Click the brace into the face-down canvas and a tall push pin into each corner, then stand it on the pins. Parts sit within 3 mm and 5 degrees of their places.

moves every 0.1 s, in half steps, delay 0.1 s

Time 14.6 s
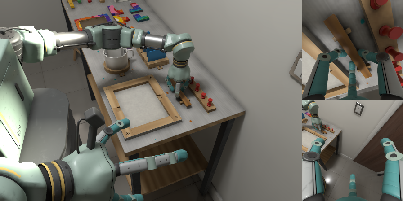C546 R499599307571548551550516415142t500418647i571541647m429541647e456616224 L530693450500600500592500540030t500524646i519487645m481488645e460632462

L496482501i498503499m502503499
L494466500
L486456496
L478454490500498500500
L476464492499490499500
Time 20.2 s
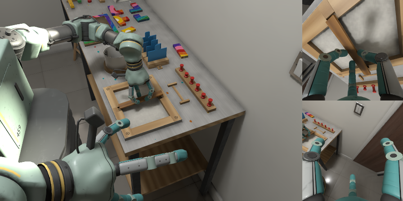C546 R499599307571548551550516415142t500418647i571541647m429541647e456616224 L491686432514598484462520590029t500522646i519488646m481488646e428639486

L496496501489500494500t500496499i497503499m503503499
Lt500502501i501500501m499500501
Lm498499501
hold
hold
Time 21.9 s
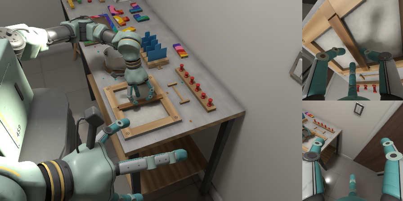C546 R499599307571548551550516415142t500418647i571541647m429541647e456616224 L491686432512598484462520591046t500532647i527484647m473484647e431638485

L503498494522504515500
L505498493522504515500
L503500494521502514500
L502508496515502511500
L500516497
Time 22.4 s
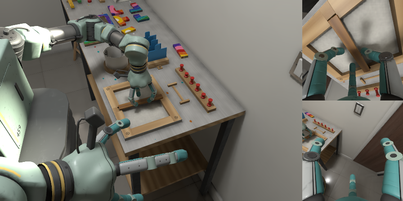C546 R499599307571548551550516415142t500418647i571541647m429541647e456616224 L492686431502600497463503593048t500532647i527484647m472484647e440635480

L497522500
L497524500t500495500i496503500m504502500
L499520501i495503500m504503500
L499516501t500495500i495503500m504503500
Lt500495500i495503500m504503500
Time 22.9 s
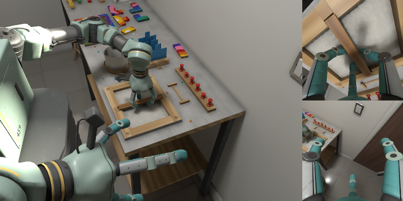C546 R499599307571548551550516415142t500418647i571541647m429541647e456616224 L492691431500600500464500593040t500528647i524486647m475486647e441636479

Lt500498500i499501500m502501500
Lt500496499i495503498m505502499
Lt500496498i494504497m505503498
Lt500494498m505504498
hold
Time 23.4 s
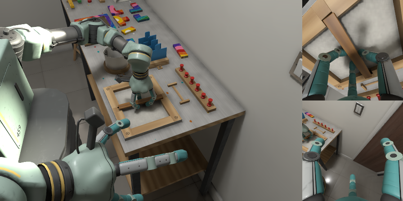C546 R499599307571548551550516415142t500418647i571541647m429541647e456616224 L492692431500600500464500593031t500525647i519488646m480488646e441637479

Li498503499m502503499
hold
L497496500500498500500m501503499
L497494500504494499500
L499490499507488496500i499504500m501504499
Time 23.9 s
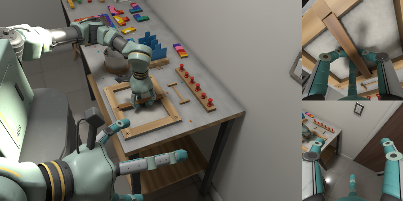C546 R499599307571548551550516415142t500418647i571541647m429541647e456616224 L491692431500600500463500593030t500524647i518488645m481488646e441637479

Li497503499m503503499
hold
L497498500503496497500
L496502501503498497500
L496504501503498494500t500501501i504499502m497499502
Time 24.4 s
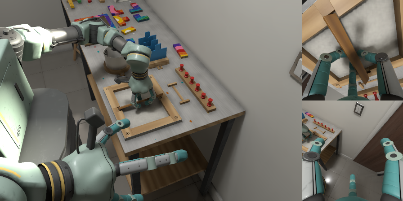C546 R499599307571548551550516415142t500418647i571541647m429541647e456616224 L492691430502600504458498591022t500520645i516491645m483490645e442636479

L494506500503500494500m497498502
L493504498t500503501
L493502498
L493500498
hold
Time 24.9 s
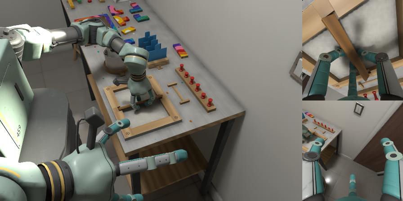C546 R499599307571548551550516415142t500418647i571541647m429541647e456616224 L491692430504600505458497591030t500523646i520489647m480489647e441637479

L497500500499500501500
L499504501497500506500t500504500i504498500m496498500
L499506501495500507500t500507500i506496500m494496500
L499506501497500508500
hold
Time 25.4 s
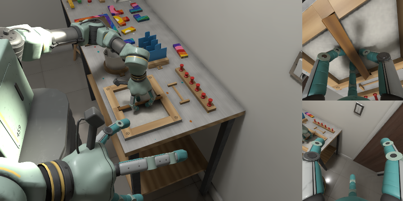C546 R499599307571548551550516415142t500418647i571541647m429541647e456616224 L491693430502600503458498591041t500529646i524486647m476486647e441638479

hold
L497498500i502499500m499500500
L499494501i503499500
L499484501497500500500
L499474501494500500500t500496500i497502500m504502500
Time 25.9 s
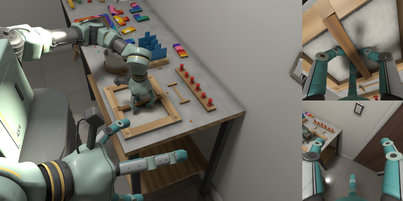C546 R499599307571548551550516415142t500418647i571541647m429541647e456616224 L491693430500600503458497591044t500530646i526485646m474485647e441637479

L497470508t500495500m505503500
L495472512
L495480512497500500500t500495500i496502500m505503500
Lt500495500i496502500m505503500
L496494504t500495500i496502500m505503500
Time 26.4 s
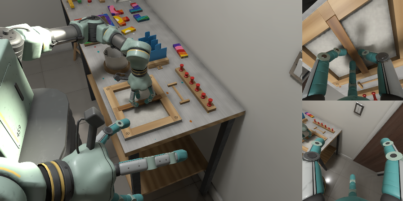C546 R499599307571548551550516415142t500418647i571541647m429541647e456616224 L490688432500600500458500591030t500523646i521488646m481489647e440635480

Lt500495500i496502500m505503500
Lt500495500i496502500m505503500
Lt500495500i496502500m505503500
Lt500495500i496502500m505503499
Lt500495500i496502500m505503499
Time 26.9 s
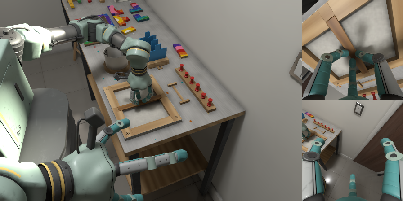C546 R499599307571548551550516415142t500418647i571541647m429541647e456616224 L490688432500600500458500591015t500515646i515491646m488493647e440635481

Lt500495500i496503500m505503500
Lt500495500i496503500
Lt500495500i496503500m504503500
Lt500495500i496502500m505503500
Lt500495500i495502500
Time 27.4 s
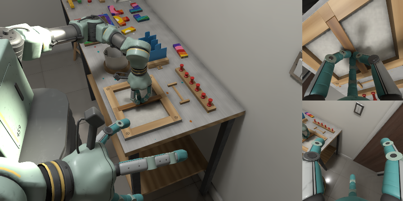C546 R499599307571548551550516415142t500418647i571541647m429541647e456616224 L490688432500600500458500591002t500508647i510495647m493496647e440635481

Li495502500m503502499
Li495503499
L499504501t500495498i496503498m506504497
L499510501t500494497i495503497m507505496
L499516501
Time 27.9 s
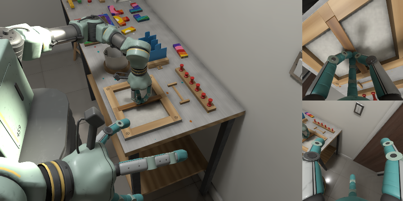C546 R499599307571548551550516415142t500418647i571541647m429541647e456616224 L490689432500600500458500591000t500506648i507496647m494496648e440635481

L497520500
L497526500t500493497i494504496m508505496
L497532500i493504496
Lm508506496
hold
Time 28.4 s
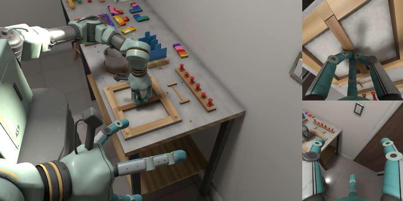C546 R499599307571548552550516415142t500418647i571541647m429541647e456616224 L491689432501600500458500591000t500506647i507496647m495496647e440636480

hold
hold
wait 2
L496514501
L496496501m507505496
L496476501t500499498i498501498m502502497
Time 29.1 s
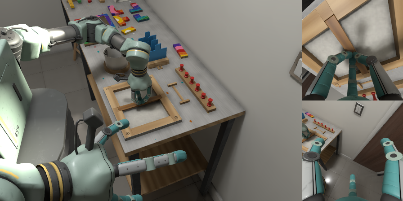C546 R499599307571548551550516415142t500418647i571541647m429541647e456616224 L491689432500600500458500591000t500506648i507496647m495496648e440636480

L497452503500502500500t500509499i506496499m493497499
L508424506502504496500t500516499i512493500m487493499
L525410510502508493500t500515500i512493500m487493500
L553428520506518489500t500509500
L581456527509526483500
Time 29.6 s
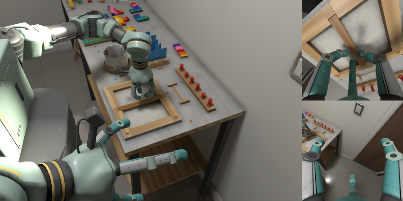C546 R499599307571548551550516415142t500418647i571541647m429541647e456616224 L494678433503600501462500592027t500522647i519489646m482489647e442629481

L606480536512534481500
L624492542514536477500
R499498501 L632496545514538477500
L635496548515538475500
L635496548515538475500
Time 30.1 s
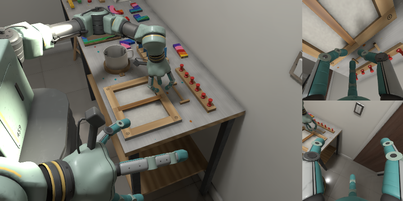C546 R499599307571548551550516415142t500418647i571541647m429541647e456616224 L517676441517598507484496599030t500523647i520488646m480488647e449625476

L632498548515538475500
L614498543514536477500
L594500536514534477500
L581502530509526481500
L576506528
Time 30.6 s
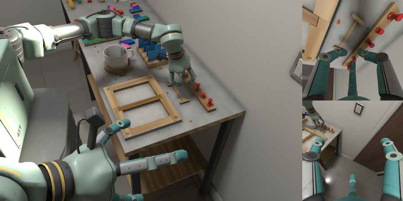C546 R499599307571548551550516415142t500418647i571541647m429541647e456616224 L539676449533594510506488599030t500523647i520488646m480488647e455625470

L574512525
L567516523
L547514517
hold
hold
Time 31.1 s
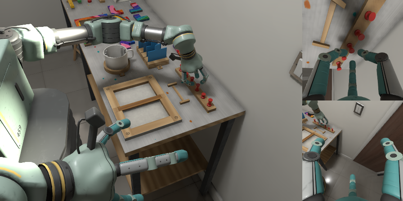C546 R499599307571548551550516415142t500418647i571541647m429541647e456616224 L551679452535593509509487599030t500523647i520488646m480488647e461626463

hold
hold
hold
hold
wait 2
L500514500
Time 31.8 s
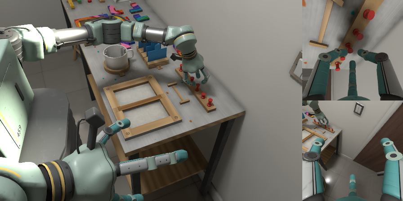C546 R499599307571548551550516415142t500418647i571541647m429541647e456616224 L552679453536593510509487599030t500523647i520488646m480488647e462626463

L501530499
L501542499
L500544500t500496500i497502500m504502500
L500542500t500495500i496502500m504503500
L497536500t500495500i496502500m505503500
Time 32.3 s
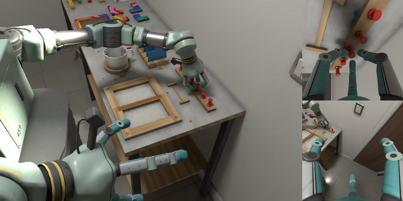C546 R499599307571548551550516415142t500418647i571541647m429541647e456616224 L552686453536593510508487599025t500520647i518489646m483490647e462630461

L497526500t500495500i496502500m505503500
Lt500495500i496503500m505503500
Lt500495500i496503500m505503500
Lt500495500i501500501m505503500
L499502501t500500499m505503500
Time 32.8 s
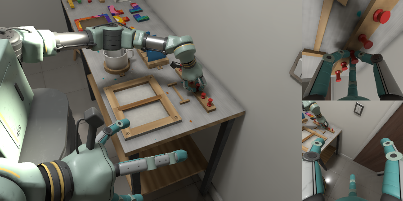C546 R499599307571548551550516415142t500418647i571541647m429541647e456616224 L552689452536593510508487599013t500514647i514492647m489493647e462632460

Lt500496498i495503498m505503497
Lt500493496i491505495m508505494
Lt500492496i490505495m508505494
L497498503t500491496i490506495m510505494
L497486503t500491496i489507495m511506494
L499474501t500490496i488508494m512507493
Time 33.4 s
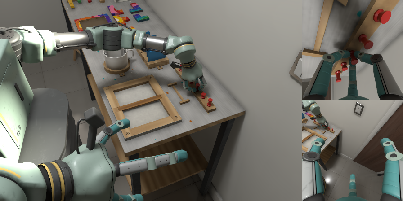C546 R499599307571548551550516415142t500418647i571541647m429541647e456616224 L552689452536593509509487599010t500513646i513492646m490494646e462632460

L497462500i487509493
L494452497t500490495i485509491m511510492
L486454491500502500500t500489494i484509490m512511491
L474466483
L460478471501506504500t500487493i484509490m514511490
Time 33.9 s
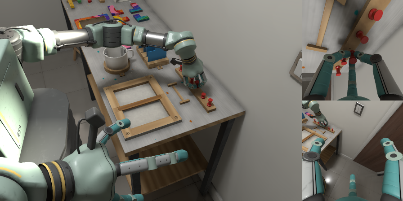C546 R499599307571548551550516415142t500418647i571541647m429541647e456616224 L551683451535593509509487599008t500512646i512493646m492494646e461628463

L445486460500508506500t500486493i483509490m514512490
L428490441500512508500
L410492428499514511500
L397494416498516513500
L390494411498516513500
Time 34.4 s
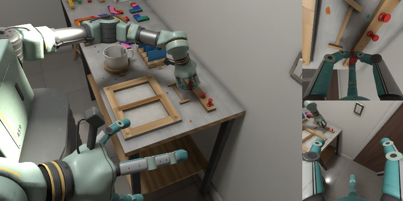C546 R499599307571548551550516415142t500418647i571541647m429541647e456616224 L540681442532594508516487598007t500512646i511493645m492494646e456627468

L386494409498516513500
L384496408499516514500
L383494406498516515500
L386494406496518514500
L384494408496518514500t500485492i485510490m515512490
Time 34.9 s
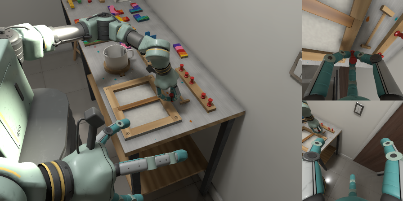C546 R499599307571548551550516415142t500418647i571541647m429541647e456616224 L518680424525597504527489596007t500512646i511493645m492494646e454627471

L386494406498518513500
L386494406498516513500
L387494408499516514500
L394494415499516514500
L405496424498516513500
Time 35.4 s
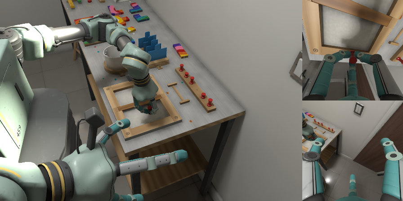C546 R499599307571548551550516415142t500418647i571541647m429541647e456616224 L497679406517599500538493592007t500512646i511494645m492494646e457628468

L418500436498512510500m514513489
L430506447
L443512455
L454516464
L467512476
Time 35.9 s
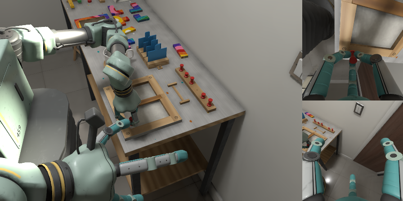C546 R499599307571548551550516415142t500418647i571541647m429541647e456616224 L482680394512599499544496590007t500512646i511494645m491495646e461631462

hold
L490502495
hold
hold
hold
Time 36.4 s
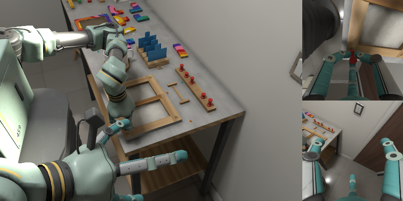C546 R499599307571548551550516415142t500418647i571541647m429541647e456616224 L479682391512599499544496590007t500512646i511494645m491495646e461632461

hold
hold
hold
hold
Lt501485491i486511490m513513489
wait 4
L498498504
hold
hold
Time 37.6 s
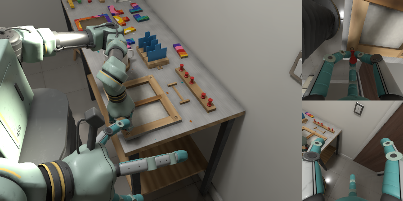C546 R499599307571548551550516415142t500418647i571541647m429541647e456616224 L479682391512599499544496590007t500513646i511494645m491495646e461632461

hold
hold
L501508499504502504500t501484492m512513491
L504516496508502509500
L504518496
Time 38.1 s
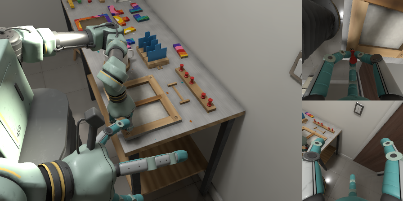C546 R499599307571548551550516415142t500418647i571541647m429541647e456616224 L480683391510600500545495589007t500513646i511494645m491496646e462632460

L501516499
L500512500
L497510500
L497510500
L497510500
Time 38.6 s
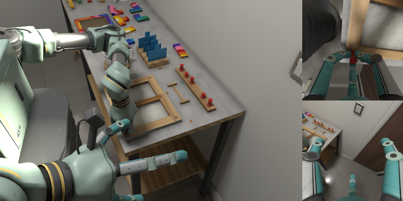C546 R499599307571548551550516415142t500418647i571541647m429541647e456616224 L480686391508600502545495589007t500513646i511494645m491496646e463633458

L499508501
hold
hold
Lt501484491i487511491
hold
hold
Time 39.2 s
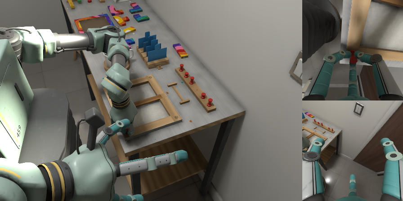C546 R499599307571548551550516415142t500418647i571541647m429541647e456616224 L480687391508600502545495589007t500513646i511494645m491496646e463634458

L496504501
L496510501
L499518501
L499522501
L500526503
